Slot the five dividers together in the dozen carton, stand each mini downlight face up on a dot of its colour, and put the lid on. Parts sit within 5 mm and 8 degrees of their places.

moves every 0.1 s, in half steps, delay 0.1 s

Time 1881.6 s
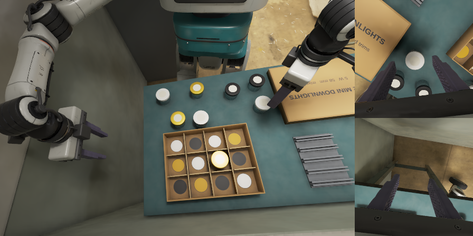C566 R416625279500600500491500600063e398566352 L561622315499600500436500423080e633549335

L526424480
L518446484
L512464488
L506482494
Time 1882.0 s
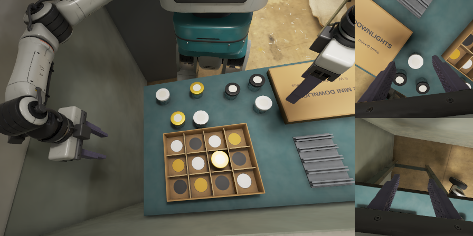C566 R416625279500600500491500600063e398566352 L566607311500600500436500423080e635547340

hold
hold
L494516506
L486534512
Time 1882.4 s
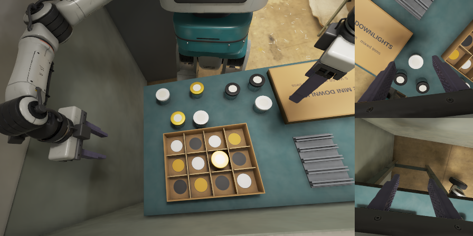C566 R416625279500600500491500600063e398566352 L566606310500600500436500423080e635546340

L478554518
L470570525
L466584529e482504472
L464592529e475504464
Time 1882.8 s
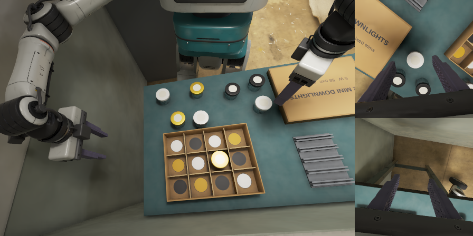C566 R416625279500600500491500600063e398566351 L561619315500600500436500423080e633547337

L470586525e477510464
L480574518e481514470
L488556510e486514478
L494538504e492512486
